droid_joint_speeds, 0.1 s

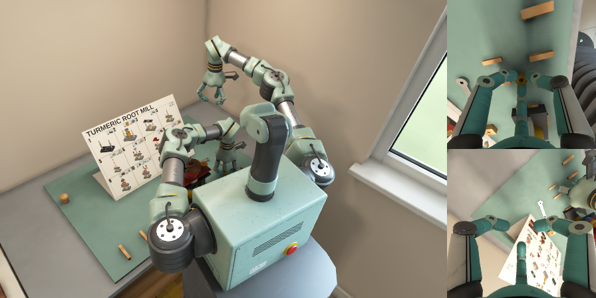R joints 106 23 -99 47 -119 121 36, 646 -246 281, 0 0 -100, -60 80 0, 43, tips 0 -29 133, 26 15 133, -25 15 133. L joints 88 -21 -110 59 -107 86 -94, 450 -202 40, -1 0 -100, -86 -51 1, 16, tips 0 16 146, 14 -8 146, -14 -7 146. Torso joints 379. Base. Camera -292 333 986, 61 -43 -67, -52 -85 6

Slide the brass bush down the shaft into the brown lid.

[0.02, -0.01, -0.01, -0.02, 0.00, 0.02, -0.02, 0.70, 0.000, 0.000, 0.000, 0.000, 0.000, 0.000, 0.000, 0.000, 0.000, 0.35, 0.20, 0.28, 0.40, -0.01, 0.30, 0.04, 0.99, 0.000, 0.000, 0.000, 0.000, 0.000, 0.000, 0.000, 0.000, 0.000, -0.009, 0.000, 0.000, 0.00]
